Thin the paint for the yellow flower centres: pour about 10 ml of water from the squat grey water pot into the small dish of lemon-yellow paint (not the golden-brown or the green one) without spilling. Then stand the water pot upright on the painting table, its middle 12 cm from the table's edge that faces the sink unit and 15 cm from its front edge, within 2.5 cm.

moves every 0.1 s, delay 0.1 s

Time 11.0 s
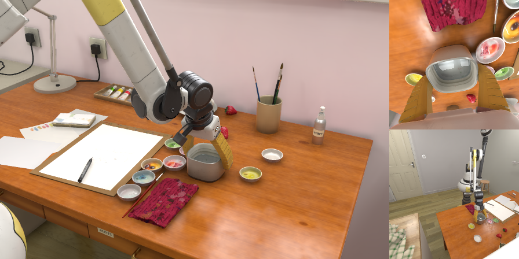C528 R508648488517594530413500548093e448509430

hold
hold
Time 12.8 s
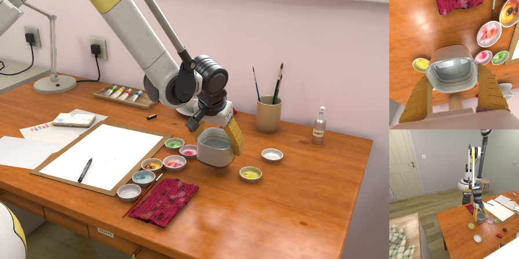C528 R516636490514592538413494548093e448504425

R523493503511500502500
R521496503510500502500
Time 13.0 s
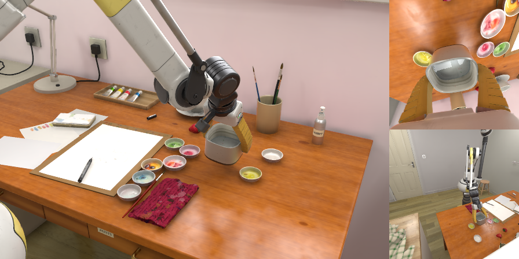C528 R521634492512588546413488547093e450505422

R519498503509500502500
R516500502508500502500
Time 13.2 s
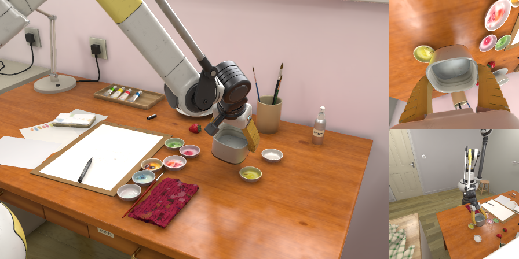C528 R526633492511584552413483546093e453508421

R514502501506500502500
R512503501504500501500
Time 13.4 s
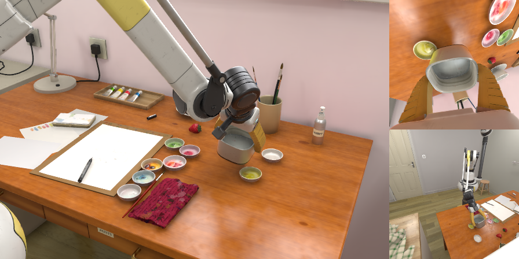C528 R529634493510581557413479545093e456511420

R508502501503500500500
R504501500
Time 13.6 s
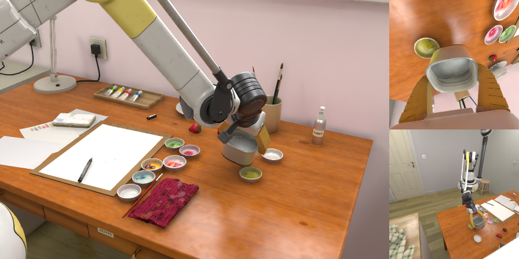C528 R532635493509579560413476544093e458514419

R501500500
hold
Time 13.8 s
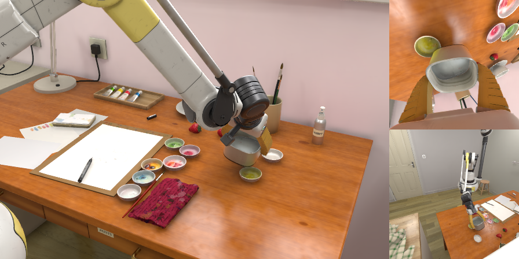C528 R533636493509579561413476543093e459515419

hold
R500498499
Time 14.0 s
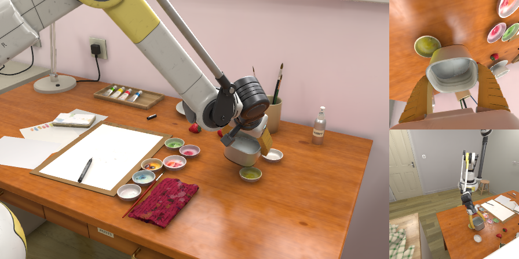C528 R533636494509579561413476543093e459515419

hold
hold
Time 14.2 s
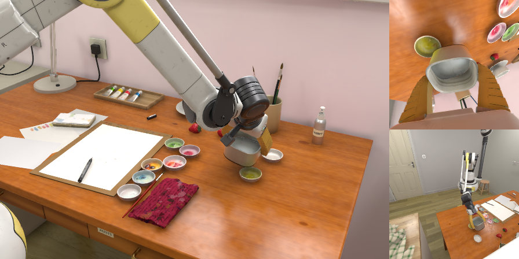C528 R533636494509579561413476544093e459515419

hold
hold
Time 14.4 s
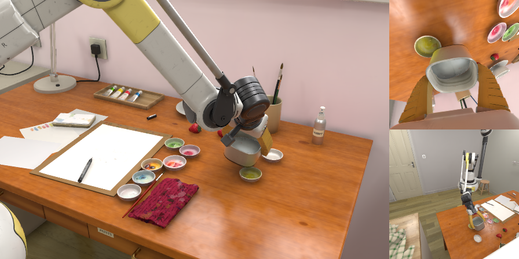C528 R533636494509579561413476543093e459515419

R500499499
hold
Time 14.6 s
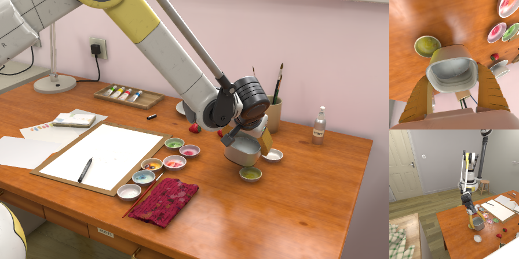C528 R533636494509579561413476544093e459515419

hold
hold
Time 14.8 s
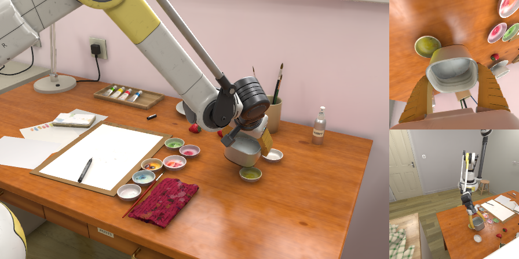C528 R534636494509579561413476543093e459516419

hold
hold
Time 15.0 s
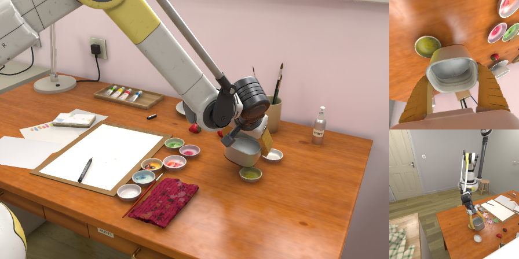C528 R534636494509579561413476544093e459516419

R499498499500500501500
R499497499501500501500
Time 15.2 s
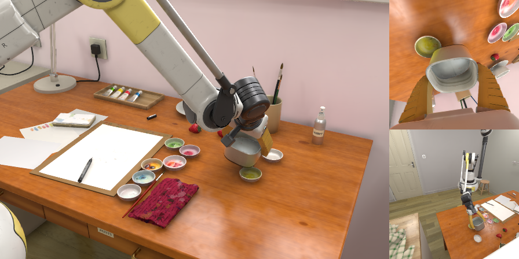C528 R534636494509579561413476544093e459516419

R500497499503500501500
R500497499504500501500
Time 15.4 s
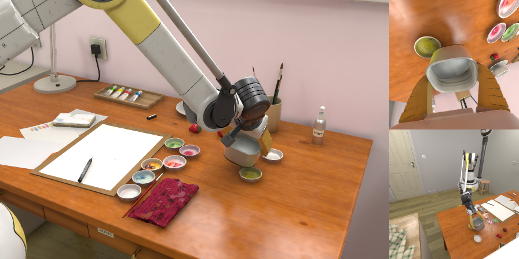C528 R533636494508578562413475543093e459516419

R500498499505500501500
R500498499506500501500
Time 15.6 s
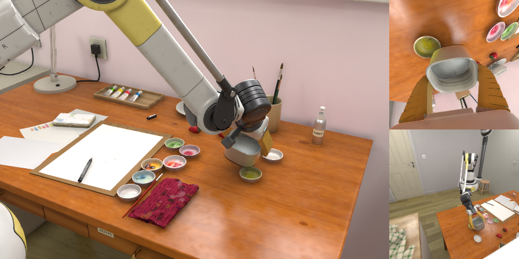C528 R534636493508576564414473543093e460516418

R500497498508500502500
R501497497509500503500
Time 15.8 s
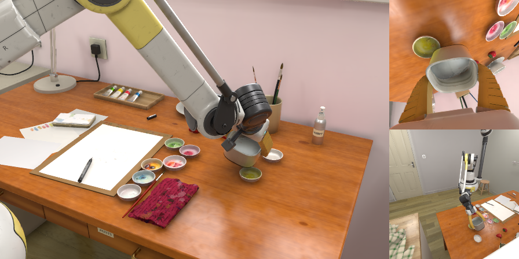C528 R534636493508574567414471541093e461517418

R501497497509500503500
R500497497508500502500
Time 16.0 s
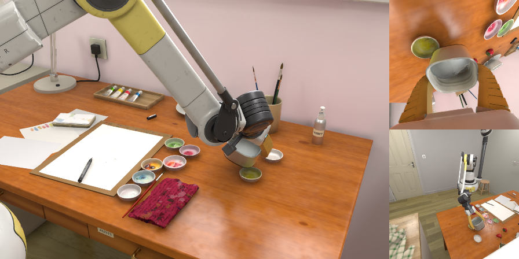C528 R534635493506569572414466539093e463519416

R500496497507500502500
R501496496507500502500
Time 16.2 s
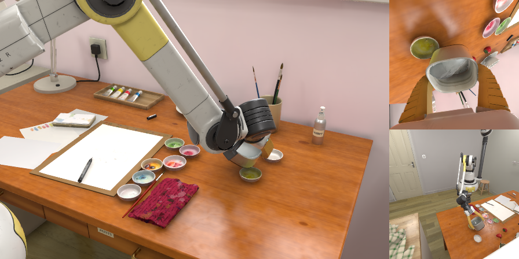C528 R534635493505564576415463537093e464521415

R501497496506500501500
R500497496505500501500
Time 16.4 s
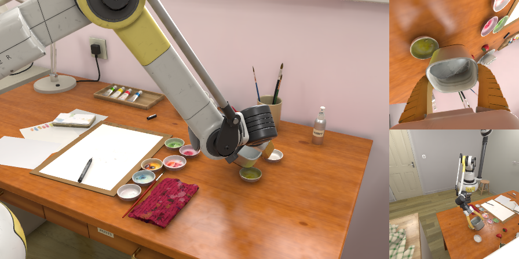C528 R534635492505560580416460535093e465522414

R500497496503500501500
R500498497502500501500
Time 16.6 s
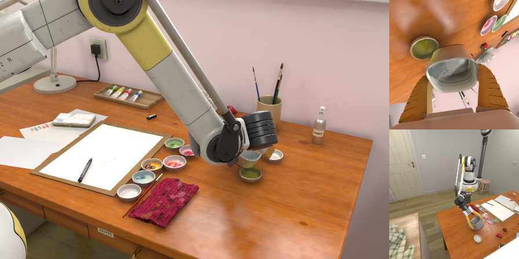C528 R534635491504557582416458534093e466523413

R500499498
R500498497501500500500
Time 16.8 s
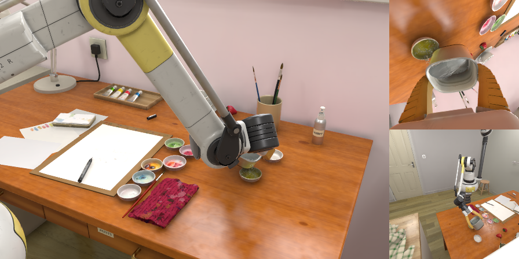C528 R534634491504556583416457533093e466524412

R501498497501500500500
R501499497
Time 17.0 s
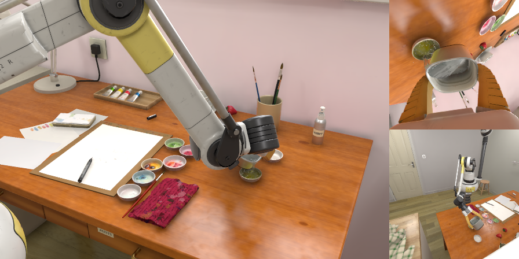C528 R534634490504555583416457533093e467524412

R500499497501500501500
R500499497
